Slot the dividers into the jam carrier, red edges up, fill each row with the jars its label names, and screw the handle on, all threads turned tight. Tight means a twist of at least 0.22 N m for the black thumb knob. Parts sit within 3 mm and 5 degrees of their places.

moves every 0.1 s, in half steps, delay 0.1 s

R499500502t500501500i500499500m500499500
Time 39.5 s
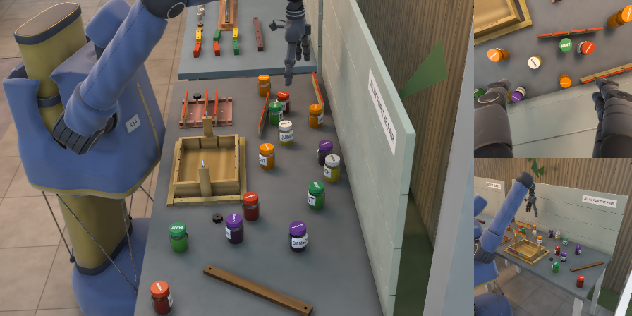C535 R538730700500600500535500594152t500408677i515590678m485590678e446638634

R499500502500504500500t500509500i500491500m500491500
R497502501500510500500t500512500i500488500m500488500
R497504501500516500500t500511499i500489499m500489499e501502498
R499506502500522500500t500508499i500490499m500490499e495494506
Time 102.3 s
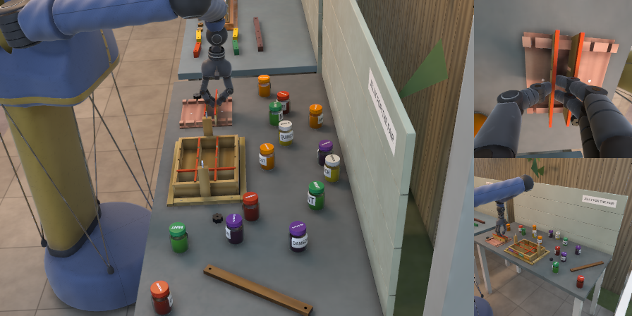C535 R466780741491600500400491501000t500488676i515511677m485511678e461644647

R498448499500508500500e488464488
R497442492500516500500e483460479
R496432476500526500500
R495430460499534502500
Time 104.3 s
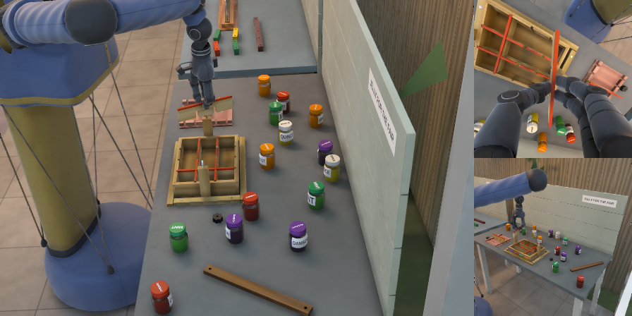C535 R462744671497600509465491593000t500488676i515511677m485510678e410628577

R496574463498536499500e482552472
R497578479500536500500e495554482
R497570492500530500500
R498554499498522499500
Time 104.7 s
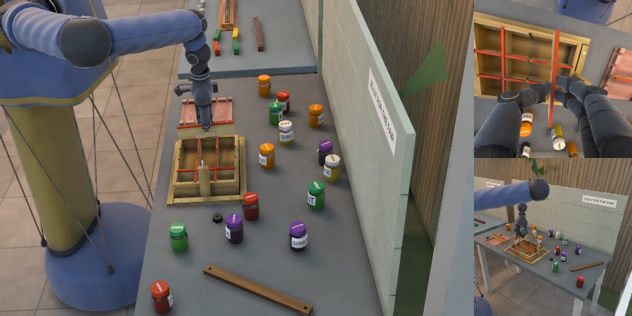C535 R461760664499600509491490599000t500488676i515511677m485510678e405639570

R497532501498514499500
R496516503500508500500
hold
R499500502
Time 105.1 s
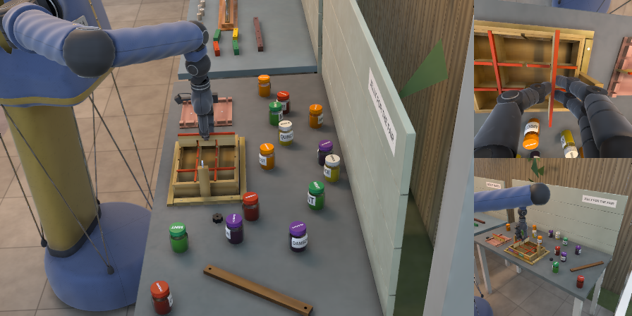C535 R461767663499600509501491600000t500488676i515511677m485510678e407645570

hold
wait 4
R498500504499500497500
R497502501
R497502501500498496500
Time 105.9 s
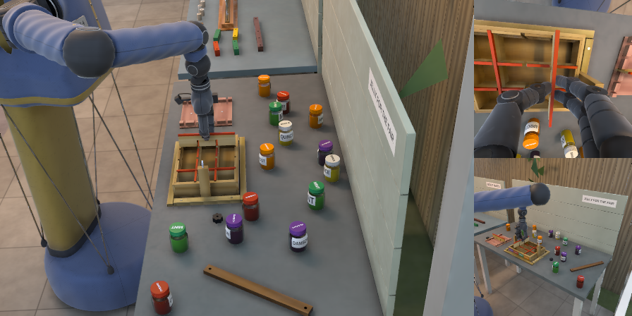C535 R461767663500600509501491600000t500488676i515511677m485510678e406645570

R497500501500498496500
R497502501
R498508504499500497500
R499508506
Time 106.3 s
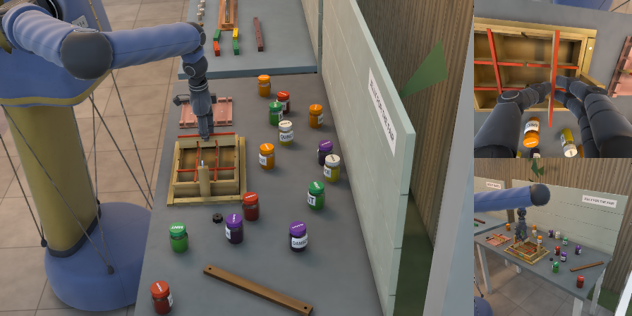C535 R461767663503600509500491600000t500488676i515511677m485510678e405646569

R499504511
R498504510
R495506506
R495506502
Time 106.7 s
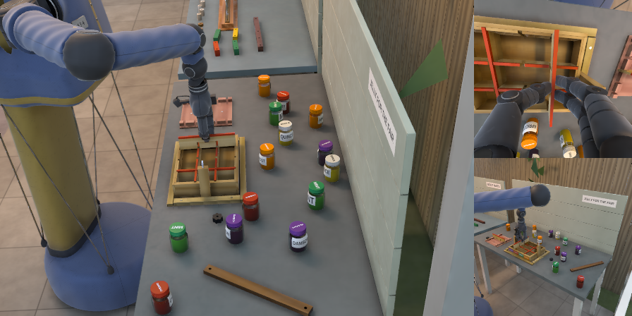C535 R461769664503600509500491600000t500488676i515511677m485511678e406647569

R496506498
R498504495
R498504495e495498497
R499506497
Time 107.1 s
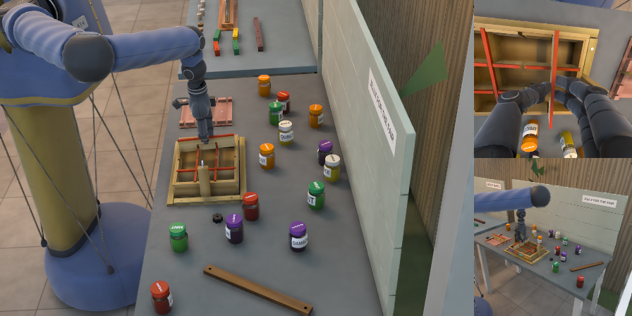C535 R460770663504600509499491600000t500488676i515511677m485510678e406648568

R499506502
R500508504
R500508504
R500506504
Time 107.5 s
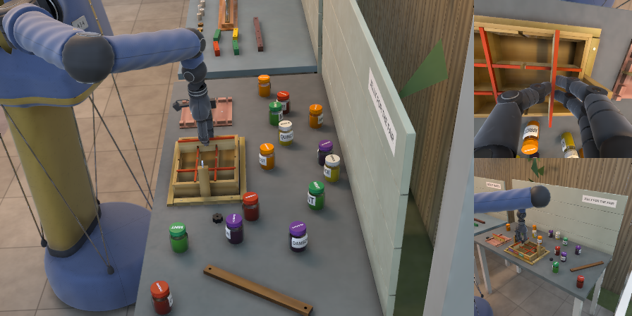C535 R460772663503600509500491600000t500488676i515511677m485510678e406648569

hold
hold
hold
R499500502499500502500
R501504503
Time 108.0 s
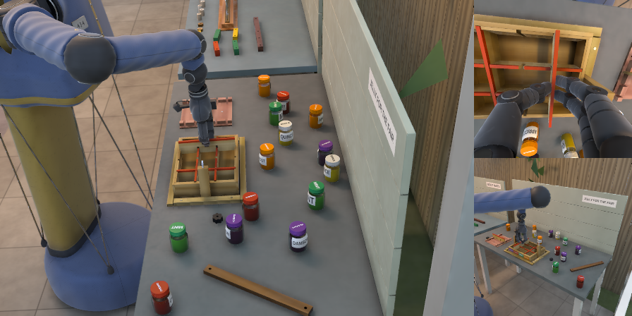C535 R460773663503600509500491600000t500488676i515511677m485510678e407649569

R501506503500500504500
R501506503500500504500
R501506503
R501506503
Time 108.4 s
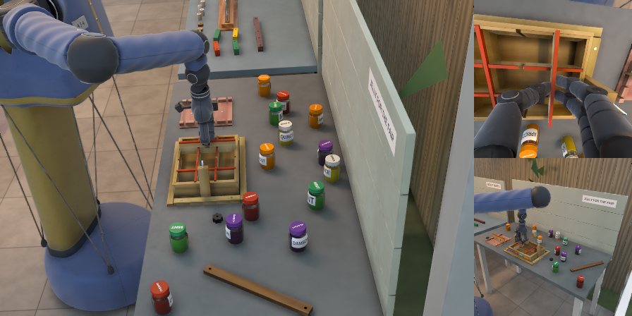C535 R461774663501600509500491600000t500488676i515511677m485510678e408649570

R499504502
R497504501
R497504501
R498506504
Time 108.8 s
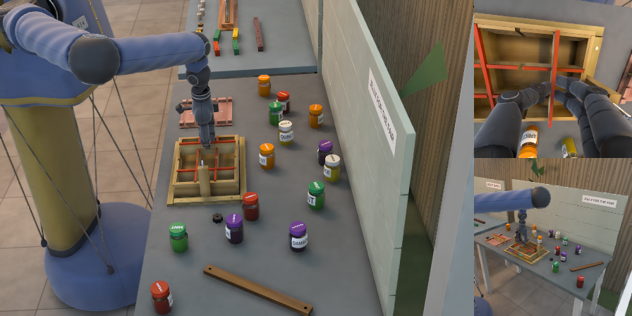C535 R461775663501600509500491600000t500488676i515511677m485510678e408650570

R498508504
R499510502
R499508502
R499508502
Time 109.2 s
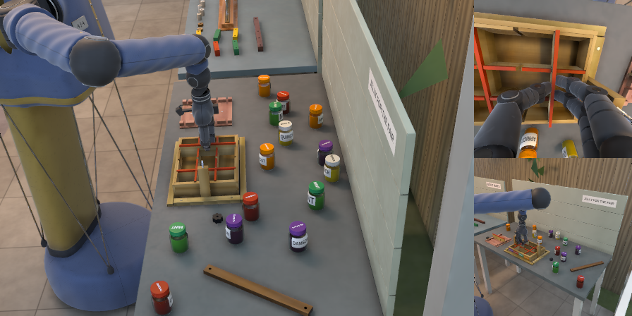C535 R461777663500600509500491600000t500488676i515511677m485510678e409652570

R499508502
R499508502
R498508504
R498510504t500517492m500485493
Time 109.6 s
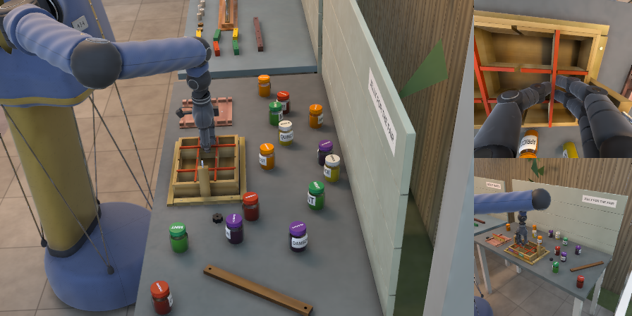C535 R461779663500600509500491600000t500488676i515511677m485510678e409653570

hold
R499502502
R499500502
hold
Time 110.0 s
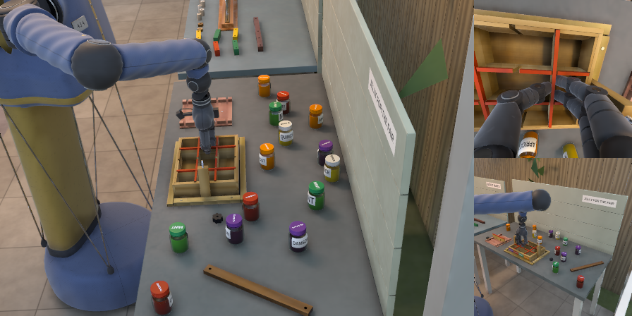C535 R461781663501600509500491600000t500488676i515511677m485510677e409654570

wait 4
Rt500510496i500493497m500492497
Rt500501500i500499500m500499500
Rt500499500i500501500m500501500
Rt500497500i500502500m500502500
Rt500497499i500503499m500503499
Rt500497500i500503500m500503500
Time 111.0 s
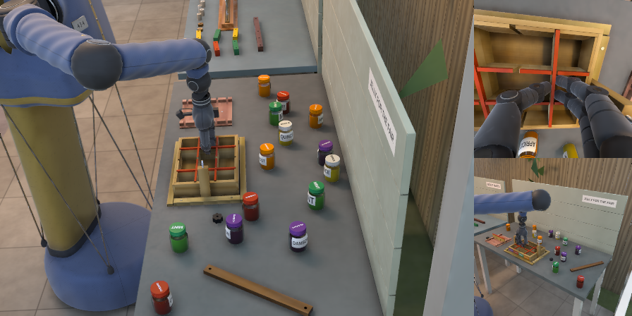C535 R461780663501600509500491600004t500486676i515513678m485512678e409654570

Rm500504500
Rt500498500i500502500
Rt500498500i500502500
Rm500501500
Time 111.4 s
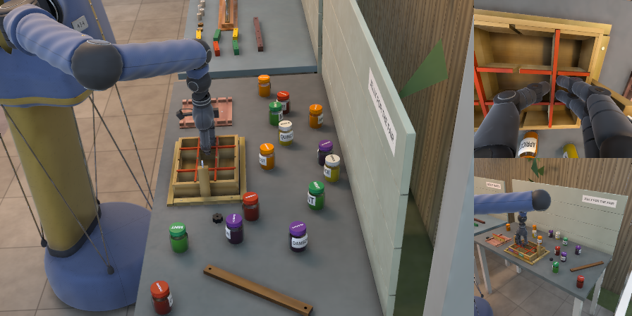C535 R461781663501600509500491600011t500482676i515516677m485516678e409654570

Ri500501501
Rm500501500
hold
R501490503
R501474503
R498456504499496502500
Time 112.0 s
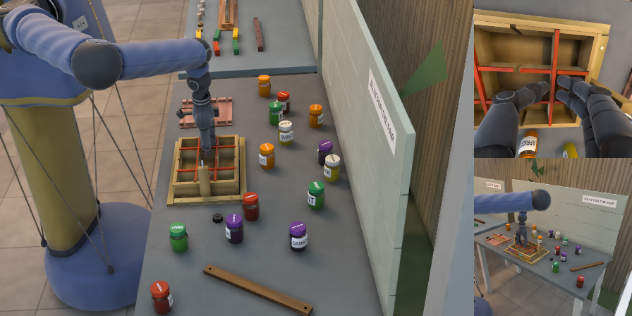C535 R461779664501600509500491600013t500481676i515517678m485517678e409653570

R496442503499486502500
R499430506500476500500e490454502
R499424513500470500500e496448509
R499420522499466502500e504446515
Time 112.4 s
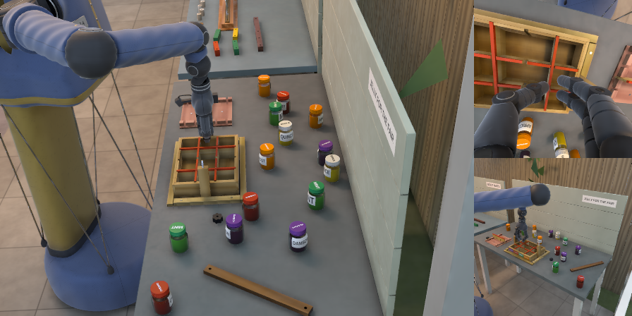C535 R461766664499600509487491599013t500481676i515517678m485518678e407646570

R499422530499464502500e510448520
R499432544500462500500e519450529
R498444561500464500500
R496460573499464502500
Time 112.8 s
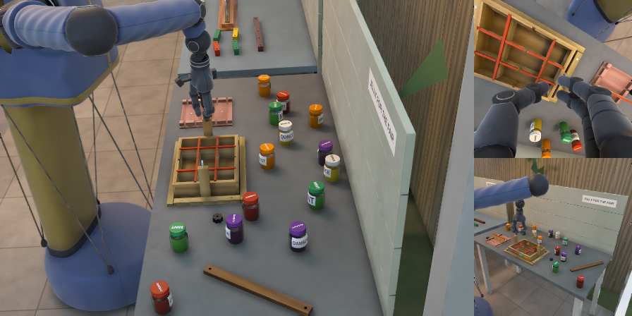C535 R461750672497600508460491591013t500481676i515517678m485518678e409634575

R497478581499464502500
R496496584501464503500e561486558
R496508584502464501500e561490562
R496518584500464500500
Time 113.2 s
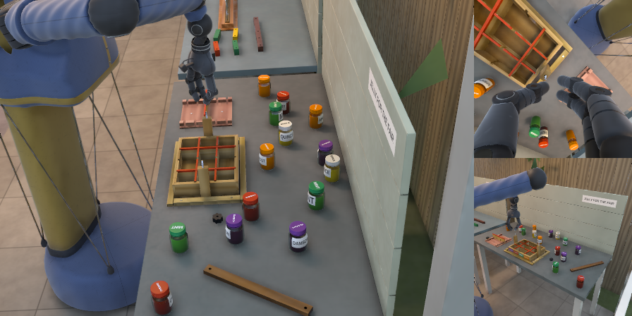C535 R460746689494600506437491577013t500481676i515517678m485518678e421628587

R497524582500464500500
R497528582502464501500
R496532580502464501500
R496532578501464498500e556512573
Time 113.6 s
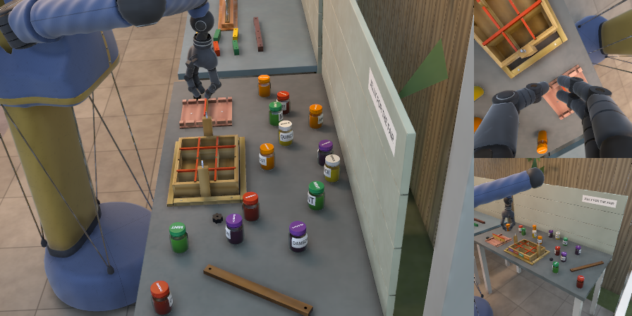C535 R458752707491600505418490557013t500481676i515517678m485518678e436629603

R496532580501464498500e555510577
R494534579500466500500e553516576
R496536578500466500500e550520577
R497538576500464500500e547520579
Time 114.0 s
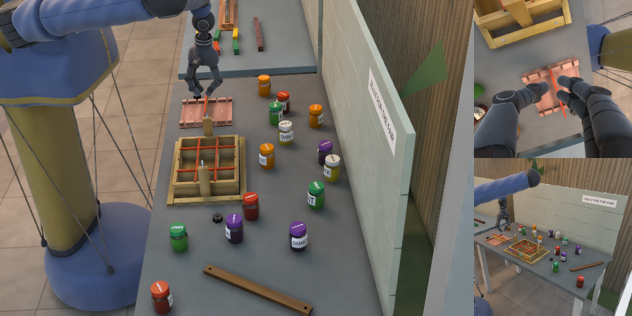C535 R457759724490600502406490533013t500481676i515517678m485518678e448632621

R496540575500464500500e544522580
R495540566501468498500e537522573
R497536549501474498500
R497530530501482498500
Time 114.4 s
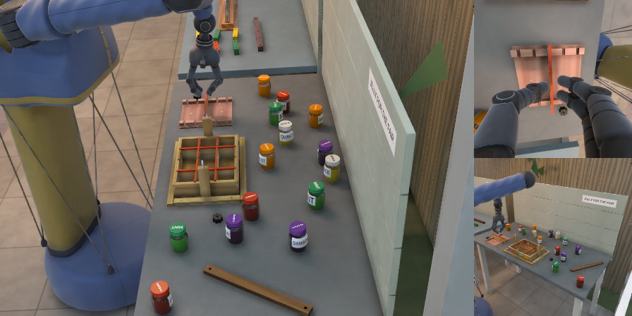C535 R457768739490600499401490507013t500481676i515517678m485518678e457637639

R498520514500488500500
R497510505
R499504502
hold
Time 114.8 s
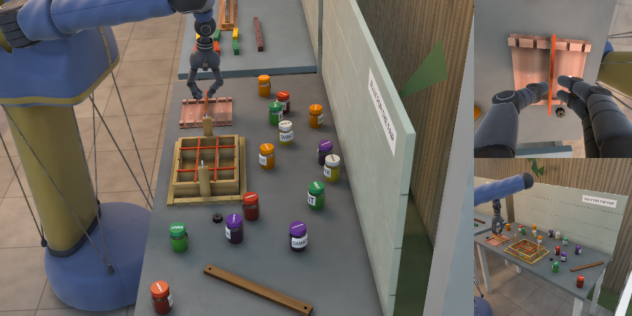C535 R456772741490599498401490500013t500481676i515517678m485518678e460640645

hold
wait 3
R500500500
hold
hold
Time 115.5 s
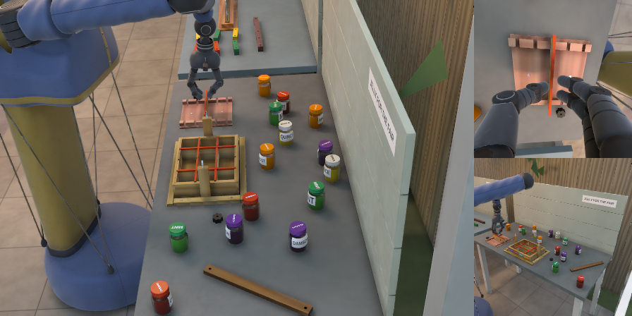C535 R457772741490600499400490500013t500481676i515517678m485518678e460640645

hold
R497512501
R497526501
R499534502
R499534502i500499500
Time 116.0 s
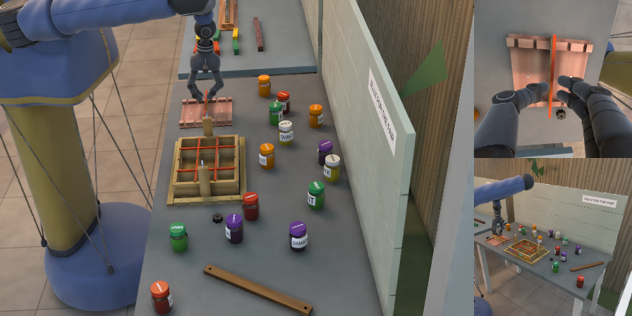C535 R456775741490599499400490500013t500481676i515517678m485518678e460642645

R499528502t500503499i500497499m500498499
R499520502t500499500i500499500m500501500
R497512501t500502499i500498499m500498499
Rt500504499i500496499m500496499
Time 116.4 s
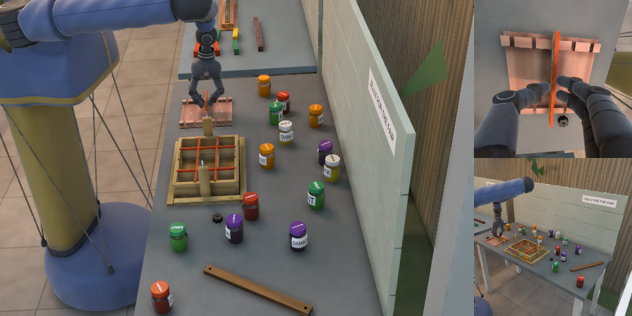C535 R457781741490599498401490500011t500482676i515515678m485517677e461647646

R499500502t500507498i500494498m500494499
Rt500500501i500499501m500500501
Ri500502501m500498502
Rt500496502m500498501
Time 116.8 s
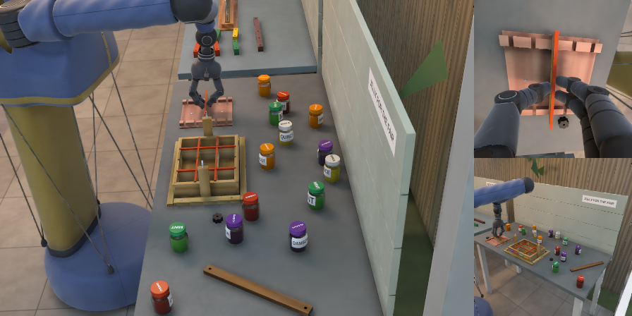C535 R457782741490600499400490500004t500486675i515512677m485513677e461647646

Rm500496500
Rm500495500
Rm500495500
Rt500505498i500497499m500498499
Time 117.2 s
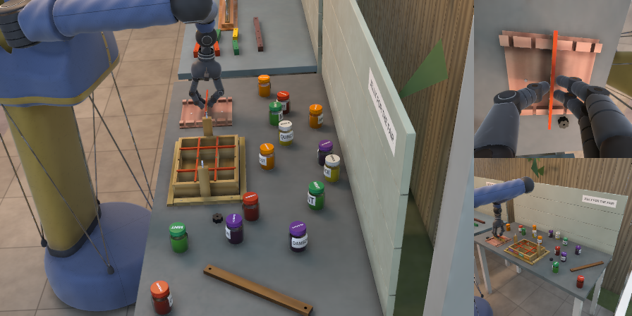C535 R457782741490600499400490500007t500482677i515514678m485510678e461647646

Rt500513495i500491497m500493496
Rt500519492i500486495m500488494
Rt500517492i500488495m500485493
Ri500488495m500484493
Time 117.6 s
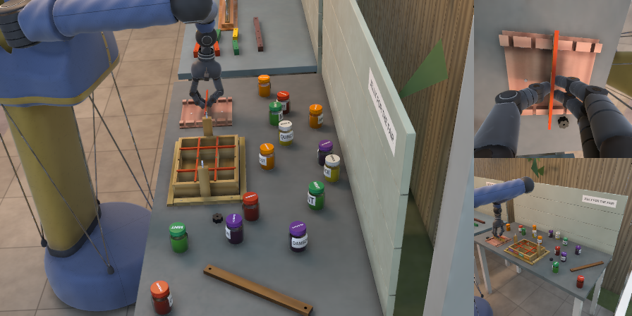C535 R457782741490600499400490500001t500486676i515510677m485509678e461647646

Rt500516493
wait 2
R499482502
R499462502500498500500e493470492
R499446497500492500500e488452497
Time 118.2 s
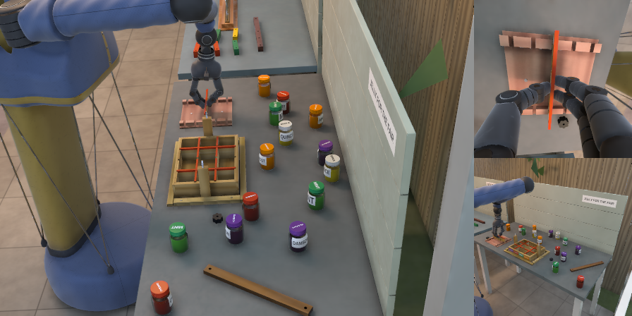C535 R457780741490599499400490500000t500487676i515510677m485509678e461646645

R499434493500484500500
R500424476500474500500
R499420455499466502500
R499424437499464502500
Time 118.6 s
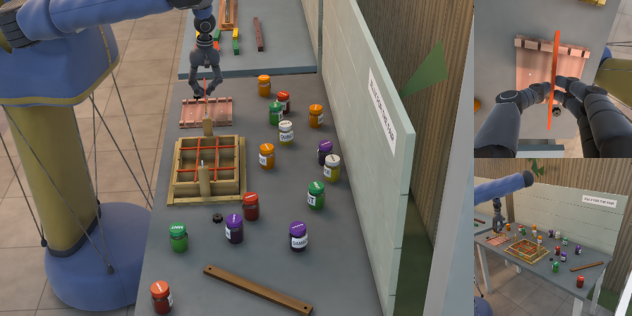C535 R457766738491600498401490488000t500487676i515510677m485509678e457634642

R502436426500464500500e452434442
R502448417500464500500
R500456411499464502500
R501462410497464501500
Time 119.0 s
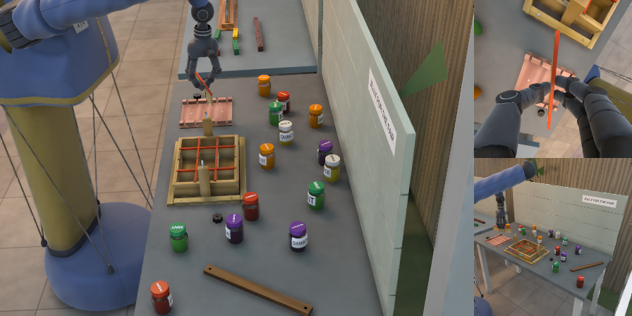C535 R458752722492600496408490461000t500487676i515510677m485509678e447620629

R501466408498464499500e444462436
R500472407498464499500e440466434
R500474405499464502500e438474433
R501478403499464502500e438480435
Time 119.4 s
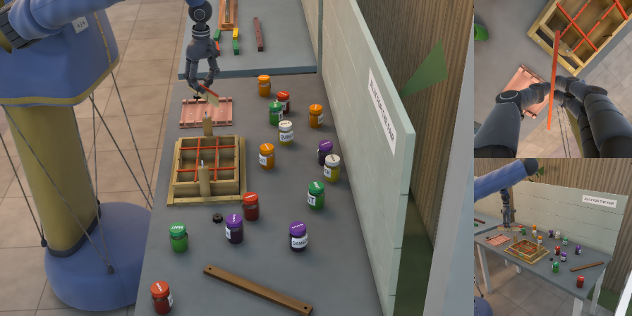C535 R459744701493600493422491438000t500487676i515510677m485509678e435612613

R501484403498464499500e439484438
R501490403498464499500e440490441
R501494403498462499500e438496440
R501504403498462499500e441504441
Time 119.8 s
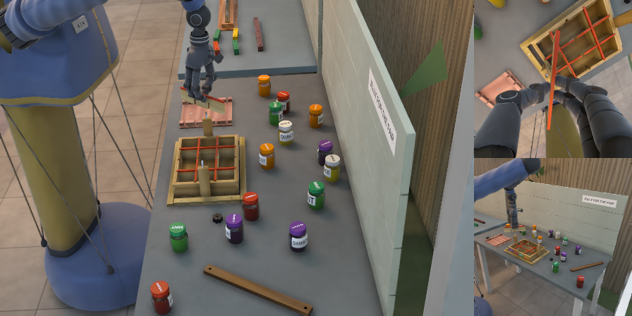C535 R460741679495600492443490419000t500487676i515510677m485509678e421609598

R500518405498464499500e447514444
R501536414498464499500e459526452
R500556425498464499500e471536458
R500574445498464499500e490546469
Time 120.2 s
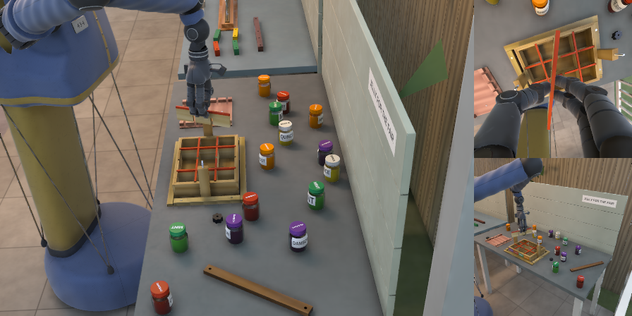C535 R461745658497600491468490406000t500487676i515510677m485509678e409612585

R499584464498466499500e506552478
R499578484498470499500e516546490
R499560497498476499500e518538495
R498538504499486497500e510534494
